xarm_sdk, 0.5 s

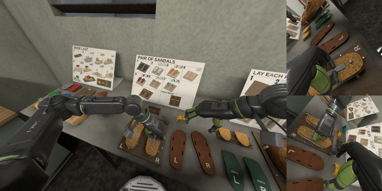R 328 -206 1045, 5 -1 -100, 47 88 2, 74, tips 15 2 124, 24 91 125, 6 91 126, -10 41 66, -22 40 59. L 313 -37 922, 0 0 -100, 22 98 0, 1, tips 17 -34 107, 19 -55 107, 6 -44 65, -10 -42 58, -21 -41 52. Base. Head 4 42. Camera 105 5 1397, 73 6 -68, 8 -100 0
right.set_servo_cartesian([328.4, -205.9, 1044.7, 179.1, 2.7, 152.0])
right.set_gripper_position(654)
right.move_thumb(14.9, 2.3, 124.4)
right.move_index(23.7, 91.3, 125.4)
right.move_middle(6.2, 91.1, 125.6)
right.move_ring(-9.9, 40.6, 66.4)
right.move_little(-21.7, 39.5, 59.2)
left.set_servo_cartesian([313.4, -37.2, 921.7, -180.0, -0.2, 167.6])
left.set_gripper_position(6)
left.move_thumb(17.3, -34.1, 106.7)
left.move_index(18.7, -55.1, 107.4)
left.move_middle(6.3, -44.5, 65.1)
left.move_ring(-9.7, -42.0, 57.7)
left.move_little(-21.4, -40.9, 52.4)
base.move(0.0, 0.0, 0.0)
head.move(4.4, 42.5)

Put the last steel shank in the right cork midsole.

right.set_servo_cartesian([328.3, -205.8, 1044.7, 179.1, 2.7, 152.0])
right.set_gripper_position(657)
right.move_thumb(14.8, 2.4, 124.4)
right.move_index(23.6, 91.9, 125.4)
right.move_ring(-9.9, 40.7, 66.6)
right.move_little(-21.4, 39.5, 58.5)
left.set_servo_cartesian([313.5, -35.7, 920.7, -180.0, -0.2, 167.6])
left.set_gripper_position(51)
left.move_thumb(17.2, -30.2, 106.5)
left.move_index(18.7, -58.1, 107.4)
left.move_middle(6.3, -44.5, 65.0)
left.move_ring(-9.7, -41.5, 57.6)
left.move_little(-20.7, -40.7, 52.6)
base.move(0.1, 0.1, 0.0)
